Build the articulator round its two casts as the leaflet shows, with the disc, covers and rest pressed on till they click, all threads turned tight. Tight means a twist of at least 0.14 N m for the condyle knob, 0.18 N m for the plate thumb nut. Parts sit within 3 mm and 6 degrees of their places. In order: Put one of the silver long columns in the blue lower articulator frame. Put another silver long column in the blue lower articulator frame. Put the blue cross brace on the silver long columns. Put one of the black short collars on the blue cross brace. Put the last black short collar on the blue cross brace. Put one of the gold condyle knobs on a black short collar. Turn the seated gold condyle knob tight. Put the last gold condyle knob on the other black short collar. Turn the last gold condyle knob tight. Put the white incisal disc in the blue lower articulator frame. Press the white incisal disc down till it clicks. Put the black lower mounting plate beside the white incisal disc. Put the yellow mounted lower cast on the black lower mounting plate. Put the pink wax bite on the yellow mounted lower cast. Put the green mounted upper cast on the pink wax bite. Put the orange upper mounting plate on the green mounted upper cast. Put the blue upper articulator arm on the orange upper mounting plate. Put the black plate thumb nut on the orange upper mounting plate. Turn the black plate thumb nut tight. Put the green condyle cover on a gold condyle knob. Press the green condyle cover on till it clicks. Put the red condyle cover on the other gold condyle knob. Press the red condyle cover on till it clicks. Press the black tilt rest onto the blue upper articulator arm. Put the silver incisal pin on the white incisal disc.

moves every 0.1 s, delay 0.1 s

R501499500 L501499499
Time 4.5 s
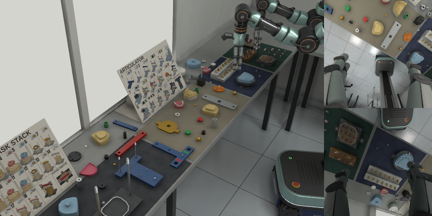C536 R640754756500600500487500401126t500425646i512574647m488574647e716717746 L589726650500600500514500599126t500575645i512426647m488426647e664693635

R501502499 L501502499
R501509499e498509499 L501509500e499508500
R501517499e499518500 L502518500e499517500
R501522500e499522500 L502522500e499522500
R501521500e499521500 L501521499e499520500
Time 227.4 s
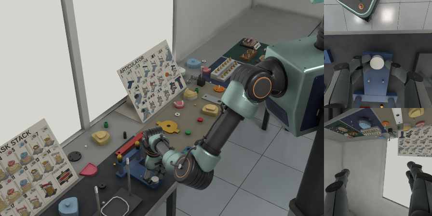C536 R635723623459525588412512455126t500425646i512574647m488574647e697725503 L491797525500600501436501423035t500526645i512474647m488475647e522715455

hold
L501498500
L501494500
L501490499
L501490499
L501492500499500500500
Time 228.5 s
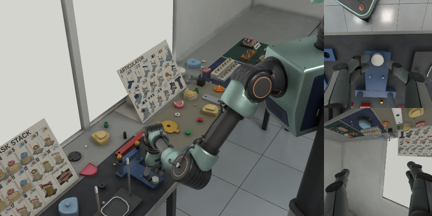C536 R635723623459525588412512455126t500425646i512574647m488574647e697725503 L491793525500600501436501423036t500527645i512474647m488474647e520713454

Lt500495500i500505500m500506500
Lt500495500i500505500m500506500
Lt500495500i500505500m500506500
Lt500495500i500505500m500506500
Lt500495500i500505500m500506500
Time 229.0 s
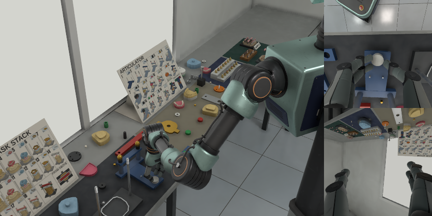C536 R635723623459525588412512455126t500425646i512574647m488574647e697725503 L491793525500600500436501423019t500519645i512482647m488483647e520713454

Lt500495500i500505500m500506500
Lt500495500i500505500m500505500
Lt500495500i500505500
Lt500492497i500507497m500507497
Lt500498500i500502500m500501500
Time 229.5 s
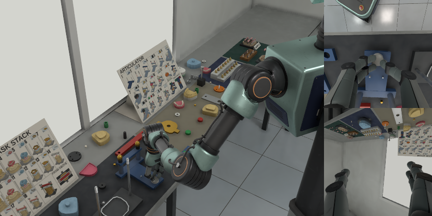C536 R635723623459525588412512455126t500425646i512574647m488574647e697725503 L491793525500600501436501423004t500511645i512490646m488491647e520713454

Lm500499500
hold
L500500500
hold
hold
L501502500
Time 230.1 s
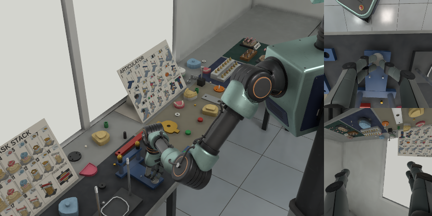C536 R635723623459525588412512455126t500425646i512574647m488574647e697725503 L491793525500600500436501423004t500511645i512490647m488490647e520714454

L501504499
L501505499
L501507499
L501509499499500500500
L500512499
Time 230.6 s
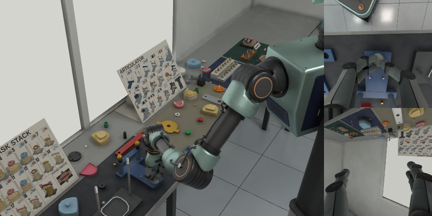C536 R636723623459524588412512455126t500425646i512574647m488574647e697724503 L491794525499600500436500424004t500512645i512490646m488490646e521715455

L500514498
L500516498
Lt500495498i500503499m500503499
Lt500489496i500507498m500507498
Lt500483492i500512495m500512495
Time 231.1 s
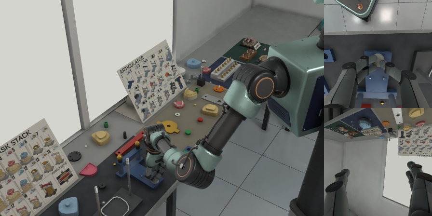C536 R636723622459524588411512455126t500425646i512574647m488574647e697725503 L491795525499600500435499424002t500511644i512492645m488492645e522716456

Lt500480490i500514494m500514494
L502511500t500484492m500509495
L501499499t500497498i500499500m500499500
L500486499t500516504i500482504m500482504
L496475502t500530505i500470504m500470504
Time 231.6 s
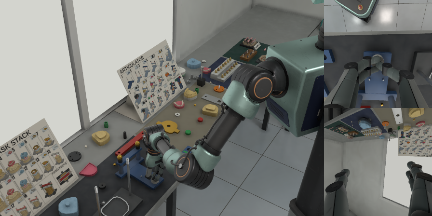C536 R635723623459525588412512455126t500425646i512574647m488574647e697725503 L491793525500600500436500423000t500506641i512494643m488494643e521714455

L493470504501498500500t500529504i500472503m500472503
L485469508500496500500t500518502
L475470514500495500500
L466471520500494500500
L463474522500493500500i500499500m500499500
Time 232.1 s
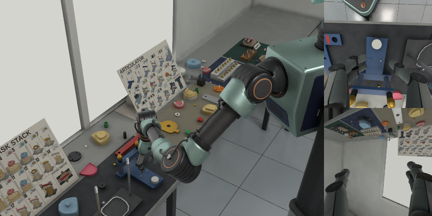C536 R635723623459524588412512455126t500425646i512574647m488574647e697725503 L480778531500600500441500419051t500534646i512466646m488466646e511708459

L461474523500493500500
L464476521500493500500
L473480516500494500500
L481485511500496501500
L490492505
